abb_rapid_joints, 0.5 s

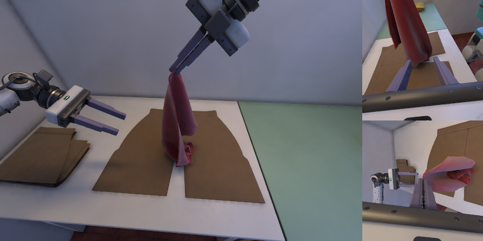R joints 121 27 -102 86 -46 58 63, 506 36 1199, 12 63 -77, -14 -75 -64, 3. L joints 61 68 -62 88 -42 76 -81, 461 229 1027, -1 -86 -50, -100 1 0, 60. Torso joints 391. Base. Head 3 45. Camera 151 4 1363, 70 4 -71, 5 -100 0
T_ROB_R: MoveAbsJ [121.4,27.2,-102.0,85.5,-46.1,58.5,63.3], vmax, fine, tool0;
T_ROB_R: g_MoveTo 2.8;
T_ROB_L: MoveAbsJ [60.8,67.7,-61.9,87.6,-42.0,75.9,-81.4], vmax, fine, tool0;
T_ROB_L: g_MoveTo 59.7;
Set_torso [391.3];
Set_base [0.0,0.0,0.0];
Set_head [3.0,45.1];

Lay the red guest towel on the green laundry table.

T_ROB_R: g_MoveTo 0.0;
T_ROB_L: MoveAbsJ [65.4,55.9,-62.4,73.9,-45.6,80.3,-81.1], vmax, fine, tool0;
T_ROB_L: g_MoveTo 56.7;
Set_base [0.1,0.0,0.0];
Set_head [3.0,45.2];
